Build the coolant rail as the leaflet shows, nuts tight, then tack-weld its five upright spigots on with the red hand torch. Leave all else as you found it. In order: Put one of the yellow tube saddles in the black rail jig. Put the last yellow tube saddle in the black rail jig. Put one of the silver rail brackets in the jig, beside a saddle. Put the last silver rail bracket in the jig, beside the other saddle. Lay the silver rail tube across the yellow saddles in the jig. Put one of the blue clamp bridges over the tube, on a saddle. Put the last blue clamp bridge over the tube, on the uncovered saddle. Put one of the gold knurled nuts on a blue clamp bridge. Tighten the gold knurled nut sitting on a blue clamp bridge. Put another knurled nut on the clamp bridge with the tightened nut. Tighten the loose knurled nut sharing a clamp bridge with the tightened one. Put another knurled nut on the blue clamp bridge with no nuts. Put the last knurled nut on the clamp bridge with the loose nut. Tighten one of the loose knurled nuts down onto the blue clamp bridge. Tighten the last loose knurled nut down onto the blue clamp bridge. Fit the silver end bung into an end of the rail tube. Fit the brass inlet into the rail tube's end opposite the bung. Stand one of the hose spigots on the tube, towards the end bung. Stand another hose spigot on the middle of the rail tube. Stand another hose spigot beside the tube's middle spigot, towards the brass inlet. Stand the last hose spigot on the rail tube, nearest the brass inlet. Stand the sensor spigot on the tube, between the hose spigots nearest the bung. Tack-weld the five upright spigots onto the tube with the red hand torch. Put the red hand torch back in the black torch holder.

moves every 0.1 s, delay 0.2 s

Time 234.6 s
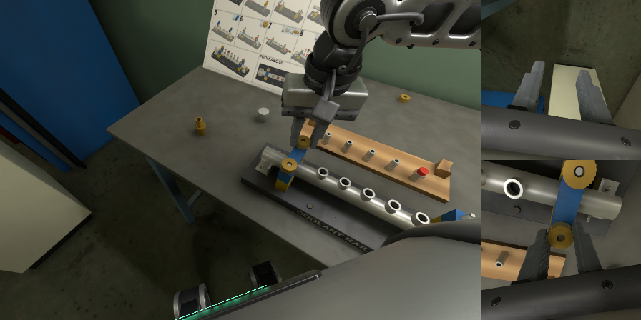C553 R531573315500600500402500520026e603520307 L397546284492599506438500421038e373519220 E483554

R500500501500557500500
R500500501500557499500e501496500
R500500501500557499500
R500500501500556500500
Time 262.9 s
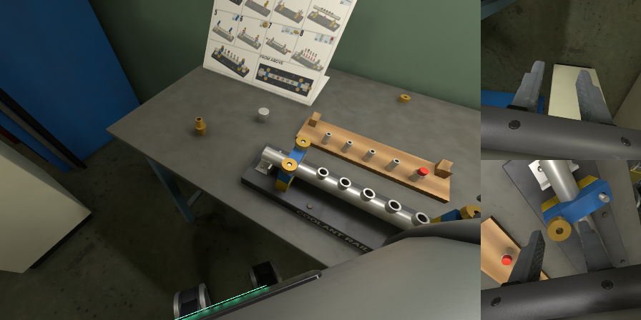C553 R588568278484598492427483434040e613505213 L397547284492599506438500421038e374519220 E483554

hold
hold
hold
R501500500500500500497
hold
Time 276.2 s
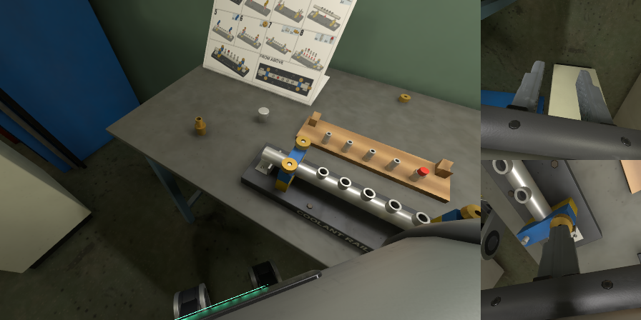C553 R589566279487599493575515564000e616515213 L397546284492599506438500421038e374519220 E483554

R500500500493555496500e499499499
R500500500493555496500e500502500
R500500500493555496500e499498500
R500501500493555496500e500501500
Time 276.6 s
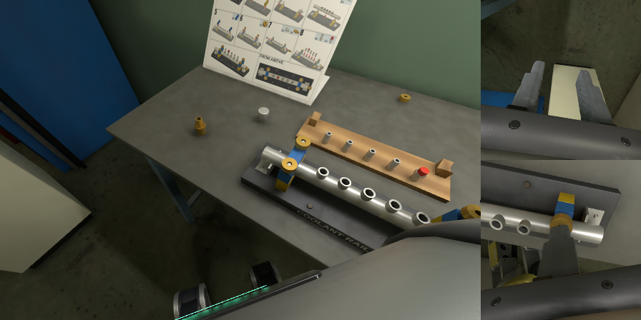C553 R589566279487599493596511473000e616514213 L397546284492599506438500421038e374519220 E483554

R500500500492556496500e501501500
R500500500492556496500e501500501
R500500500493555496500e500501500
R500500500493555496500e499498500
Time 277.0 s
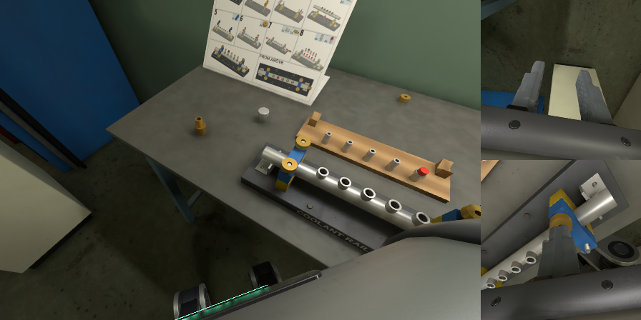C553 R589566279487599493542499409000e616514213 L397546284492599506438500421038e373519220 E483554

R500500500492555496500e501500501
R500500500492555496500e500497500
R500500500493556496500
R500500500495543497500
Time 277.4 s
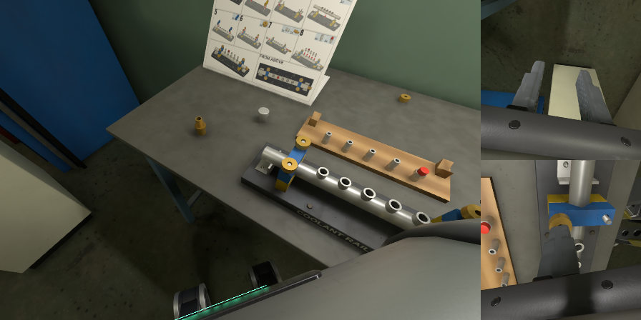C553 R589566279487599493460488409000e616514213 L397546284492599506438500421038e374519220 E483554

R500500500497520499500
hold
hold
hold
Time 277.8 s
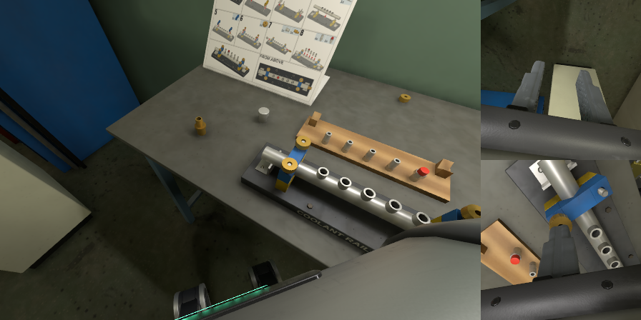C553 R589566279487599493421485441000e614508213 L397546284492599506438500421038e374519220 E483554

hold
R500500500500500500536
hold
hold
hold
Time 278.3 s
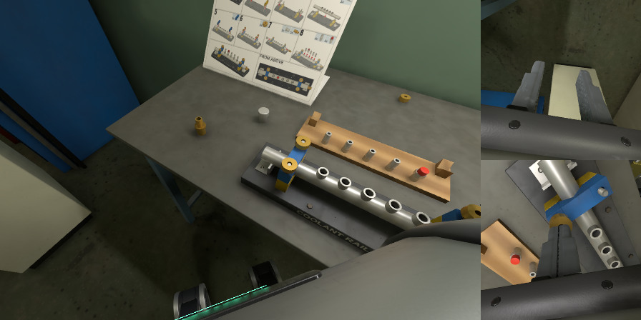C553 R589566279487599493421485441000e614508213 L397546284492599506438500421038e374519220 E483554

R500500500501496500500e501504500
R500501500503476502500e505514500
R500501500506455503500
R500500500507446504500e507522502
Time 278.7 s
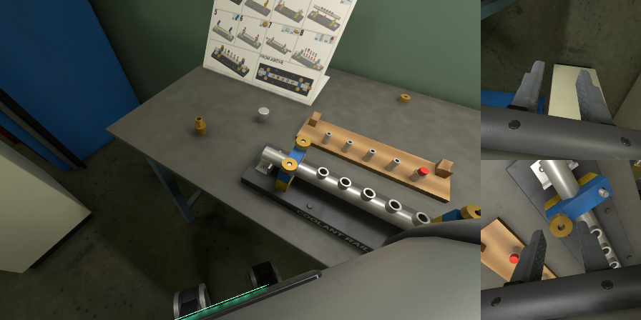C553 R589566279487599493422485439036e614509213 L397546284492599506438500421038e374519220 E483554

R500500500507445504500
R500501501508445504500e505521505
R500500500508445504500
R500500500507445504500e505521505
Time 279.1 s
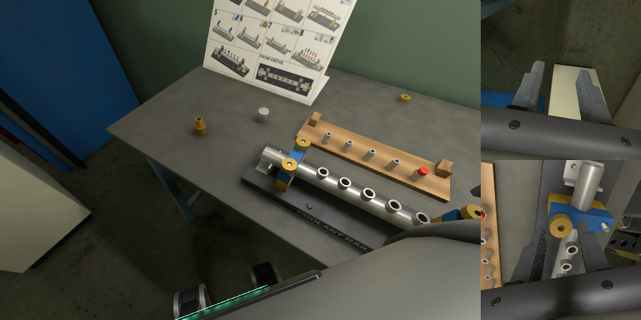C553 R589567279487599493498492400036e617518214 L397546284492599506438500421038e374519220 E483554

R500500500507444504500
R500500500508444504500e503519506 Le500500501
R500500500508445504500e501509501
R500500500508445504500
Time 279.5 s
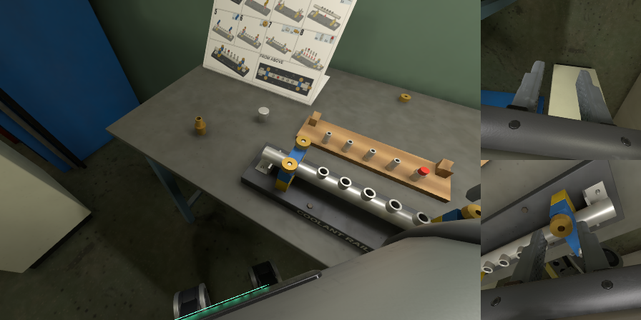C553 R589566279487599493574505433036e619527216 L397546284492599506438500421038e374519220 E483554

R500500500507445504500e500497500
R500500500507445504500
R500500500508445504500e499496500
R500500500508444504500
